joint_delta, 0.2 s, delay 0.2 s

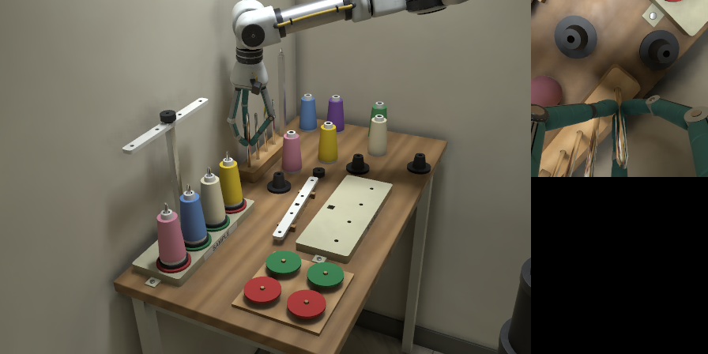R joints 74 27 -88 63 77 -75 23, 725 -216 102, 7 1 -100, 96 26 7, 3, tips 0 -8 199, 6 4 199, -7 4 199. Torso joints 460. Base. Camera -1 799 714, 48 -72 -50, -84 -54 -4

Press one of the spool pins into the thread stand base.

R527629499741497450607502t500513495i485490492m516491493 B500500500
